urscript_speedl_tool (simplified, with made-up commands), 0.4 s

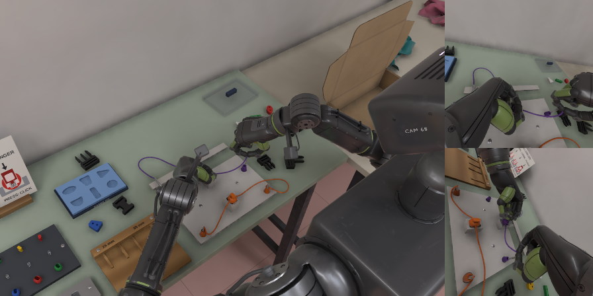R 123 829 734, -2 99 14, -99 -4 15, 0, tips 17 39 107, 19 51 108, 7 45 63, -10 43 56, -22 42 51. L 34 849 692, 67 60 44, 64 -16 -75, 0, tips 18 -40 106, 19 -50 107, 6 -45 63, -10 -43 56, -22 -41 51. Base. Camera 901, 6 74 67, 100 -8 0

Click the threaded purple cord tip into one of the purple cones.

right: speedl(in_tool([0.005, -0.002, 0.038, 0.00, 0.00, 0.00]), a=5)
right: rq_move(255)
right: set_thumb([0.000, 0.000, 0.000])
right: set_index([0.000, 0.000, 0.000])
right: set_middle([0.000, 0.000, 0.000])
right: set_ring([0.000, 0.000, 0.000])
right: set_little([0.000, 0.000, 0.000])
left: speedl(in_tool([0.000, 0.000, 0.000, 0.00, 0.00, 0.00]), a=5)
left: rq_move(255)
left: set_thumb([0.000, 0.000, 0.000])
left: set_index([0.000, 0.000, 0.000])
left: set_middle([0.000, 0.000, 0.000])
left: set_ring([0.000, 0.000, 0.000])
left: set_little([0.000, 0.000, 0.000])
set_base([0.000, 0.000, 0.000])
